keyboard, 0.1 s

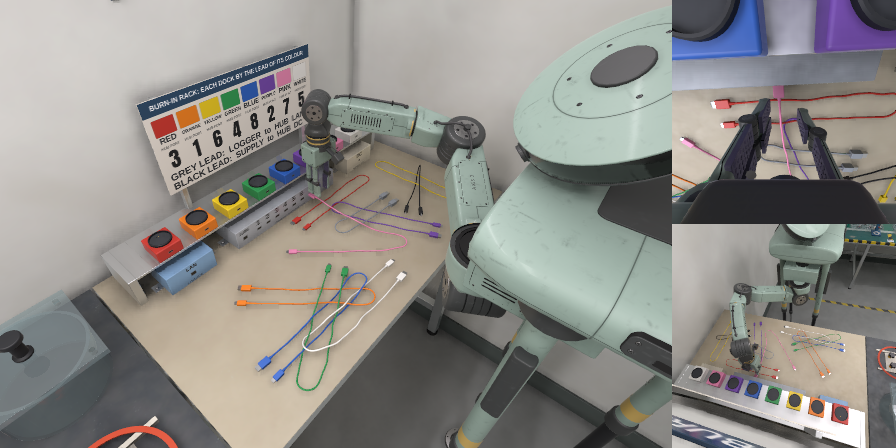R -51 662 899, 0 100 1, 69 0 73, 34. Base. Camera 1582, 0 67 74, 100 1 0

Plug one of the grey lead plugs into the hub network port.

> d11 r2 s1 e4 x3
